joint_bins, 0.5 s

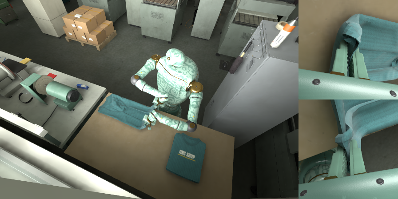R joints 98 -7 -103 108 127 -120 131, 316 25 128, 15 -31 -94, 40 -85 35, 7. L joints 76 37 -76 104 99 -89 -64, 503 98 120, 15 -31 -94, 42 -84 34, 5. Torso joints 315. Base. Camera 877 520 1283, -40 -42 -81, -74 67 2

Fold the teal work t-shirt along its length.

143 180 160 163 146 129 108 18 170 89 115 94 174 84 156 9 129 128 128 128
